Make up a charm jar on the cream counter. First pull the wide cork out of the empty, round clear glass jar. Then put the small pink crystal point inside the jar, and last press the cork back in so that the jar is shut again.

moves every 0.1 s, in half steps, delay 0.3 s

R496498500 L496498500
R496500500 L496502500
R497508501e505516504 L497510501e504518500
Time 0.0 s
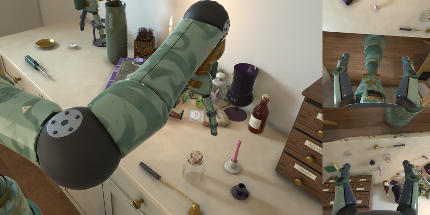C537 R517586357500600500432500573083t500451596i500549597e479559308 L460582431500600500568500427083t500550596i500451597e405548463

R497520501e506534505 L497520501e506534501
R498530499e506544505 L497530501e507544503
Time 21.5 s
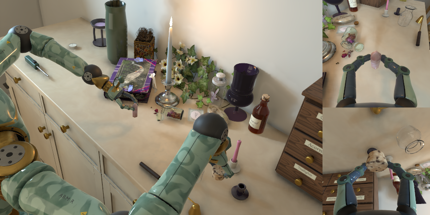C537 R540638372530593523440500580028t500481596i500520596e488620317 L486650448582546465461500408013t500511596i500488596e394606478

L558462423
L561478420
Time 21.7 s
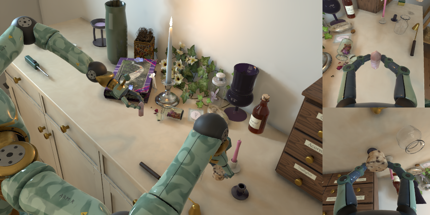C537 R540638372530593523440500580028t500481596i500520596e488620317 L492643441582546465461500408013t500511596i500488596e401597471

L562490419
L562498419
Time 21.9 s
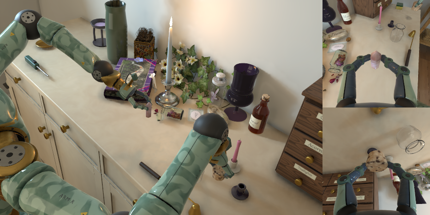C537 R540638372530593523440500580028t500481596i500520596e488620317 L499639432582546465461500408013t500511596i500488596e409591463

L562502419
L562502419
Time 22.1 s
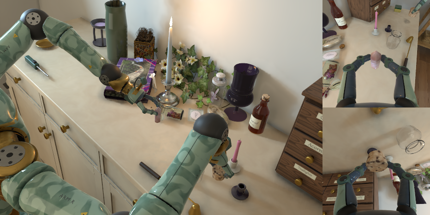C537 R540638372530593523440500580028t500481596i500520596e488620317 L506638423582546465461500408013t500511596i500488596e417589455

L559502421
L556502427
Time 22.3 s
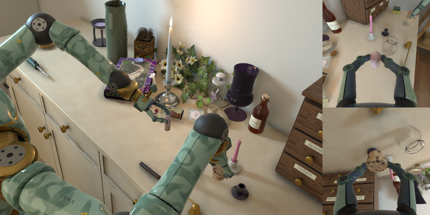C537 R540638372530593523440500580028t500481596i500520596e488620317 L511638417582546465461500408013t500511596i500488596e420589450

L546502438
L532500455
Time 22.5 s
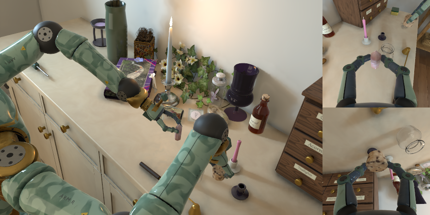C537 R540638372530593523440500580028t500481596i500520596e488620317 L519639408582546465461500408013t500511596i500488596e427591442

L517500473
hold
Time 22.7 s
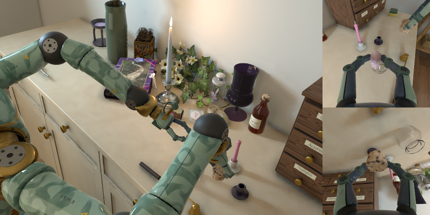C537 R540638372530593523440500580028t500481596i500520596e488620317 L526640398582546465461500408013t500511596i500488596e434597432

L496498498
hold
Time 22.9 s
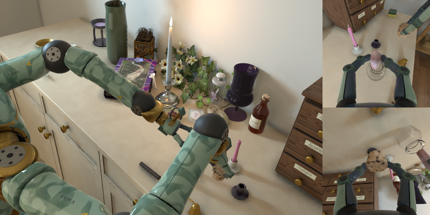C537 R540638372530593523440500580028t500481596i500520596e488620317 L528640396582546465461500408013t500511596i500488596e435598430

hold
hold
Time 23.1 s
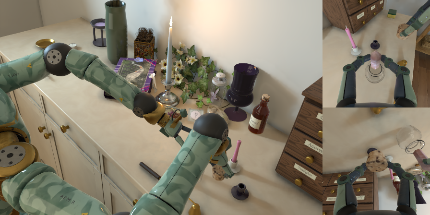C537 R540638372530593523440500580028t500481596i500520596e488620317 L529640395582546465461500408013t500511596i500488596e436600429

hold
L493498501
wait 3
